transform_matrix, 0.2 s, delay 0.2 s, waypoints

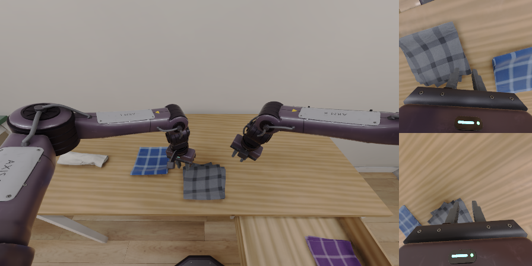R 534 -174 934, 22 12 -97, -48 -85 -21, 30. L 506 71 898, 1 -3 -100, 34 94 -2, 30. Base. Head 0 45. Camera 138 -1 1485, 70 0 -71, 0 -100 0
right matrix: 0.851 -0.479 0.217 0.534 -0.510 -0.852 0.118 -0.174 0.128 -0.211 -0.969 0.934; gripper: 0.030
left matrix: -0.941 0.338 0.006 0.506 0.337 0.941 -0.029 0.071 -0.015 -0.025 -1.000 0.898; gripper: 0.030
base: 0.000 0.000 0.000
head: -0.002 0.786

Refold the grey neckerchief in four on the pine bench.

right matrix: 0.926 -0.284 0.248 0.562 -0.315 -0.945 0.092 -0.177 0.208 -0.163 -0.964 0.936
left matrix: -0.998 0.070 0.002 0.523 0.070 0.998 -0.002 0.069 -0.002 -0.002 -1.000 0.894
base: 0.000 0.001 0.000
head: -0.001 0.786
